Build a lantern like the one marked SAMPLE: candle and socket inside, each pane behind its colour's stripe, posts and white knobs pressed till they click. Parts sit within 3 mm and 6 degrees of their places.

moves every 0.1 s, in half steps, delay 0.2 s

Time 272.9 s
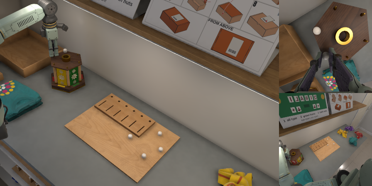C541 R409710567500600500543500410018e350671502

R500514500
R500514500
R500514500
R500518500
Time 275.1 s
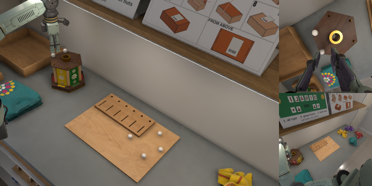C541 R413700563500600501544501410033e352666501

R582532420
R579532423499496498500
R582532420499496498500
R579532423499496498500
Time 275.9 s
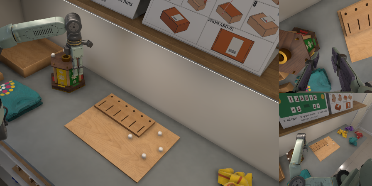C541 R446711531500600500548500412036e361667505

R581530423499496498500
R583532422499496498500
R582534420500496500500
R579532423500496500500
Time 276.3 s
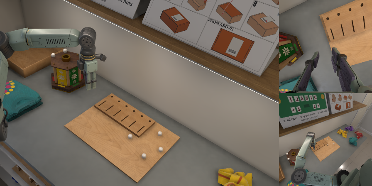C541 R463718515500600500551500414036e373667507

R579532423499496498500
R580532421499496498500
R581532423499496498500
R583532422499496498500
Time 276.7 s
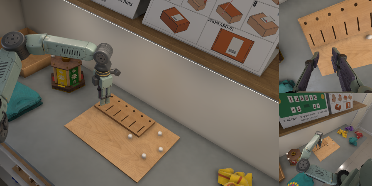C541 R480725498499600500554501416036e391667508

R581534423499496498500
R578532421
R577530424500498500500
R571530430500496500500
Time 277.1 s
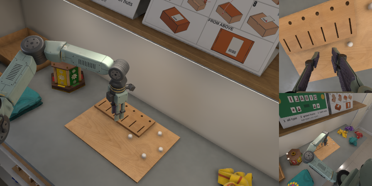C541 R497732481500600500556500417036e410669505

R549528453
R527524474
R512514492
hold
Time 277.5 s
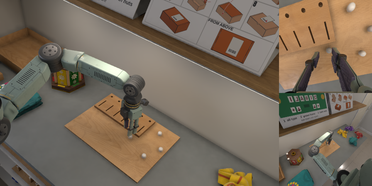C541 R512738467499600500558501419036e428672499

R500500500
hold
hold
hold
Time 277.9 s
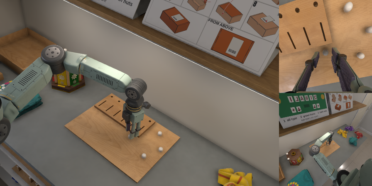C541 R513740466499600500558501419036e429673498

R500512500
R498526501
R497534499
R500530500
R500520500
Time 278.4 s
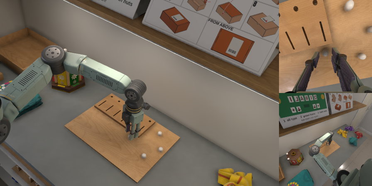C541 R513742466500600500558500419036e429674498

hold
hold
R500498500499500498472
hold
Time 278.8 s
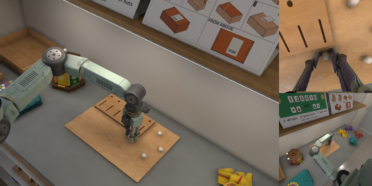C541 R513747466500600500558500419036e429676499

R500500500500500500500
hold
hold
hold
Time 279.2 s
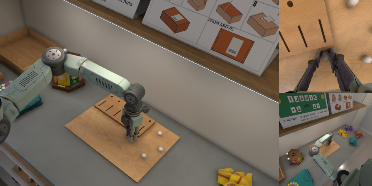C541 R513747466500600500558500419023e429676499

hold
hold
R500498500
R500482500e498500501
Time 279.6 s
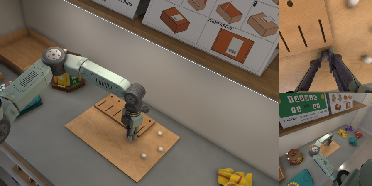C541 R513747466500600500558500419018e429676499

R498464505500502500500
R486446520500506500500
R474436539500510500500
R457442564500512500500
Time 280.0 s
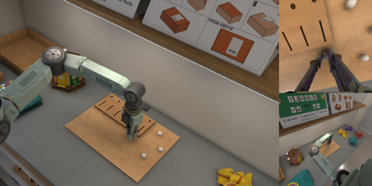C541 R513743466500600500558500418018e428675499

R444456581501512502500
R439466592499514503500
R437470592499516503500
R437472592500516500500
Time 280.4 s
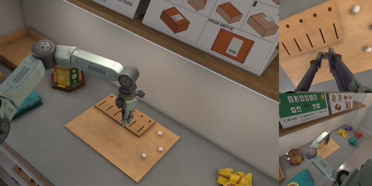C541 R504731478501600500551500414018e417670503

R437474592502516499500
R439472592500518500500
R439472592501518502500
R439474592501518502500
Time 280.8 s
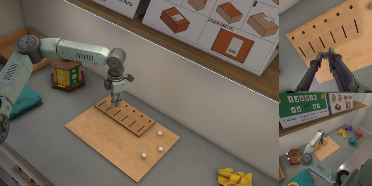C541 R491725498501600500540500408018e401669507

R438474594501518502500
R436472595500518500500
R437472592500520500500
R437472592502520499500
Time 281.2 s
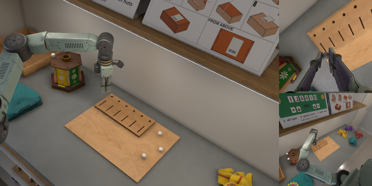C541 R478719517500600500528500404018e388669509

R439474592503518501500
R437472592503516501500
R437472592501516502500
R437472592500516500500
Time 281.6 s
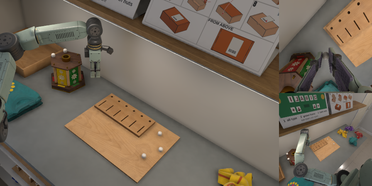C541 R464713537501600500514500401018e380669509

R439474592500516500500
R439474592503516501500
R440476589503514501500
R450488575503510501500
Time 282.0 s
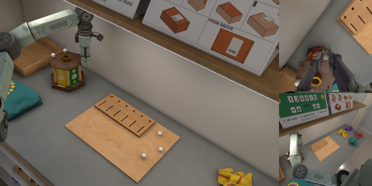C541 R451707557501600499502499400018e378669508

R463504558503508501500
R479522535503506501500
R491530516
R498522505
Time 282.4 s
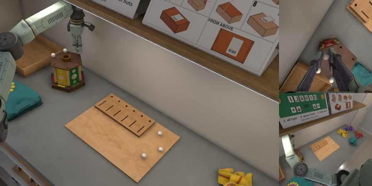C541 R440705572500600499494499400018e381668509

R499508503500500500500
hold
hold
R502504499
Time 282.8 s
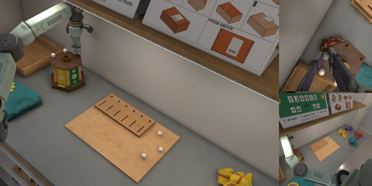C541 R438709575500600500492500400018e381671509

R502508499
R502510499
R500512500
R500514500
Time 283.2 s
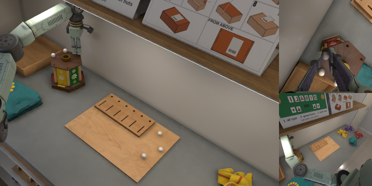C541 R439710575500600500492500400018e381671509

R500514500
R500514500
R501514502
R501518502
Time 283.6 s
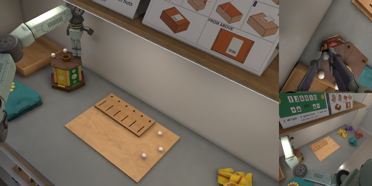C541 R439712575500600500492500400018e380672510

R501520502
hold
hold
R501510502
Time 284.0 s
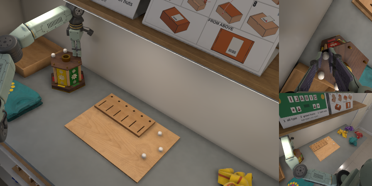C541 R439713574500600500492500400018e379673510

R503504501500502500512
R503502501
R501502502500500500500
hold
R500498500
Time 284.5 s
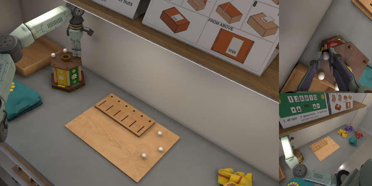C541 R439713575500600500492500400021e379673510

hold
R500496500
R500482500
R501464497
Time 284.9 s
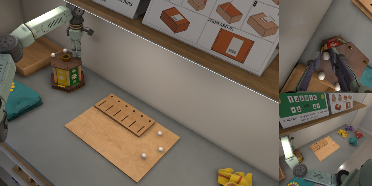C541 R439713575500600500492500400030e380672510

R510456492
R519460483500500500506
R540482463
R560504443
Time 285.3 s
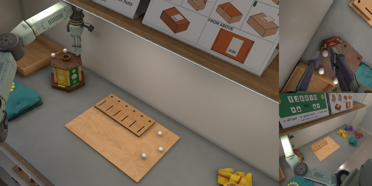C541 R440706574500600500492500400030e382669509

R573520432
R580528425
R583530422
R581530423
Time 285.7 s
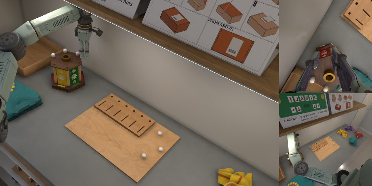C541 R453707561500600500492500400036e383668509

R581528423
R581528424
R585528421
R581528423
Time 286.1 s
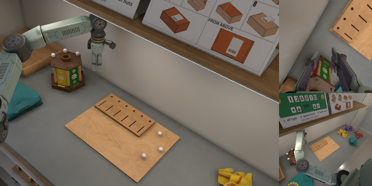C541 R471713545500600500492500400036e388670509

R583530422
R581530424
R581528423
R581528423
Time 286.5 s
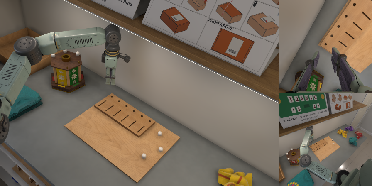C541 R488719529500600500492500400036e400672508

R581528423
R581528424
R581528424
R581528423
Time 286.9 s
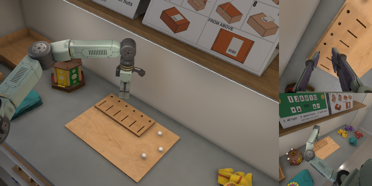C541 R506725512500600500492500400036e414674505

R585530421
R583528424
R581530423
R579528423
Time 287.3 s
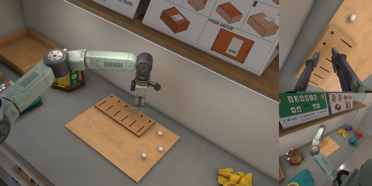C541 R523731496500600500492500400036e431677498

R581528423
R575526431
R557520446
R539512465
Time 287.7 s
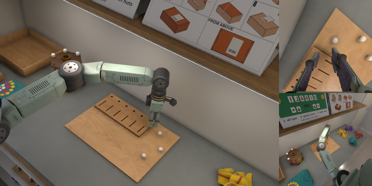C541 R540737480499600500492500400036e449681485

R520506484
hold
R500500500
hold
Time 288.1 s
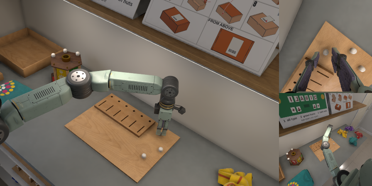C541 R548740473500600500492500400036e458684475

R500502500
R500514500
R499526498
R499532498
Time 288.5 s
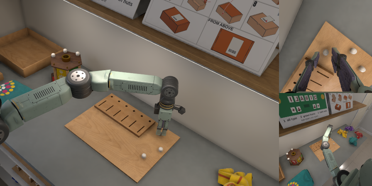C541 R548740473500600500492500400036e457684475

R500530500
R498518501
R500506500
hold
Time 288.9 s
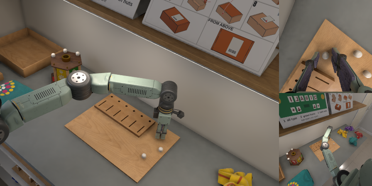C541 R547747473500600500492500400036e457687476

R500500500500500500472
hold
hold
hold
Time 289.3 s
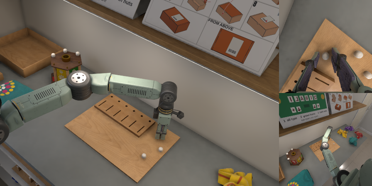C541 R547747473500600500492500400033e457687476

hold
hold
hold
hold
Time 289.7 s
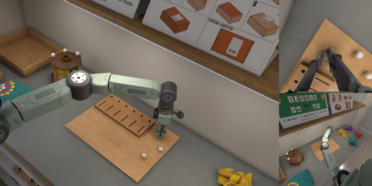C541 R547747473500600500492500400018e457687476

R500496500
R500482500
R494464502
R481446511
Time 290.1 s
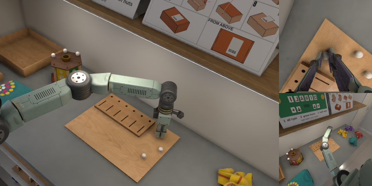C541 R547746473500600500492500400017e457687476

R460440525
R435446538
R417460547
R405470555e414486575
